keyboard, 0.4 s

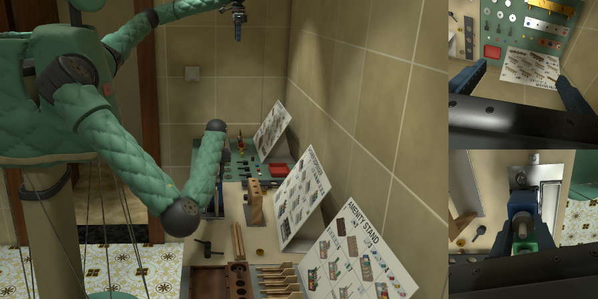R -26 680 1475, 0 100 0, -98 0 -22, 32. L 70 171 2070, 0 100 0, -4 0 100, 110. Base. Camera 835, 0 35 94, 100 -1 0

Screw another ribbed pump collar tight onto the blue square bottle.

R> q1 z15
